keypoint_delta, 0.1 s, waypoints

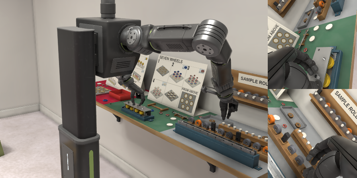R 396 488 1331, 0 100 0, 60 0 80, 16, tips 12 25 104, 20 54 105, 5 54 106, -8 33 55, -18 33 50. L 21 565 1743, -4 100 -1, -100 -4 9, 18, tips 12 -24 105, 20 -55 105, 6 -55 105, -9 -34 55, -18 -33 50. Base. Camera 640, 0 27 96, 100 -1 0

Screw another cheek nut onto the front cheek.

R501501500497499496503499503t500500500i500500500m500500500r500500500l500500500 L499506501517502469503498535t500500500m500500500r500499499l500500499 B500499500
